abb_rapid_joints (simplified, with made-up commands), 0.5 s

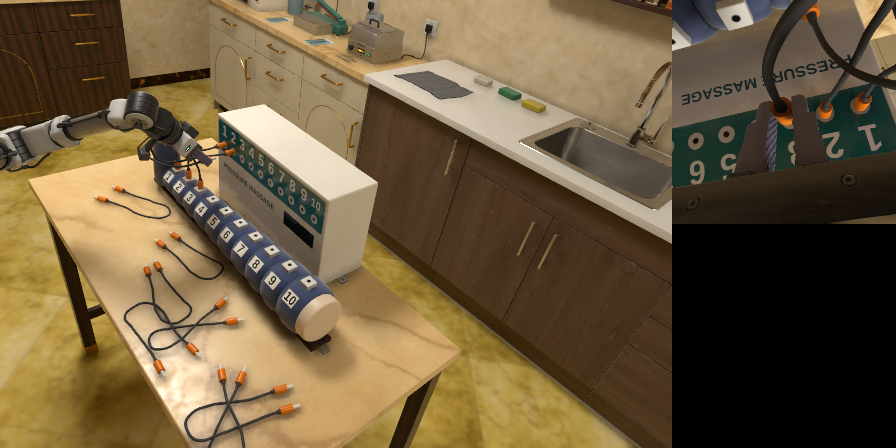R joints -62 70 71 120 -48 -88 -45, 804 54 1027, 67 2 -74, 0 100 2, 14. Torso joints 671. Base. Camera 281 -960 1687, 58 56 -59, 75 -64 13
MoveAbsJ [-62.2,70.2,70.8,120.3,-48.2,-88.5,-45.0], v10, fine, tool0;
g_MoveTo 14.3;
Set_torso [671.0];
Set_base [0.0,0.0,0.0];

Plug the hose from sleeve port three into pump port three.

MoveAbsJ [-58.1,70.1,72.6,111.6,-45.4,-83.1,-43.7], v150, fine, tool0;
g_MoveTo 0.0;
